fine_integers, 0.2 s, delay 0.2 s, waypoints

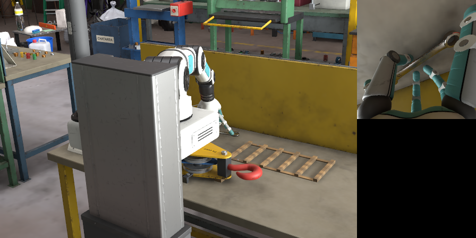R 767 319 23, 20 3 -98, 97 16 20, 34, tips 0 -25 147, 113 -37 129, 15 20 147, -15 20 147, -113 -37 129. Base. Camera -917 -789 833, 74 57 -35, 59 -80 -4
76708,31898,2278,19434,22916,2331,3403,0,-2495,14676,11294,-3656,12900,1490,2026,14701,-1479,2010,14661,-11312,-3688,12887,0,0,0

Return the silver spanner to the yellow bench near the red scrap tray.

76033,31318,7329,19413,22897,2316,5676,0,-3795,14678,11321,-3660,12851,2224,3096,14697,-2215,3064,14657,-11313,-3697,12910,-1,5,1
